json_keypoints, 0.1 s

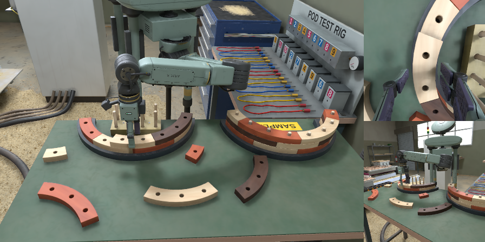R 531 -298 58, -1 0 -100, -92 39 1, 62. Base. Camera 1244 -490 636, -72 38 -58, 44 90 4
{"arm": {"points": [532.1, -297.7, 177.9, 569.1, -313.6, 57.6, 493.5, -281.8, 58.1]}, "base": [0.0, 0.0, 0.000]}

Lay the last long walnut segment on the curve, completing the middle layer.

{"arm": {"points": [548.3, -278.4, 197.0, 586.1, -292.3, 76.7, 508.9, -264.6, 77.2]}, "base": [-0.2, -0.1, 0.000]}
